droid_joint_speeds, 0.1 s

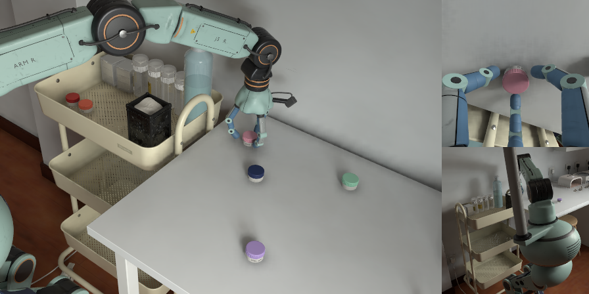R joints 34 62 43 6 67 149, 543 -385 23, -1 0 -100, -100 9 1, 52, tips 0 -34 146, 29 17 147, -29 17 147. Torso joints 195. Base. Camera -433 -831 821, 69 37 -62, 52 -85 6

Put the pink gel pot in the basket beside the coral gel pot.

[0.00, 0.00, 0.00, 0.00, 0.00, 0.00, 0.76, 0.000, 0.060, 0.000, -0.050, -0.030, 0.000, 0.050, -0.030, 0.000, 0.000, 0.000, 0.000, 0.00]
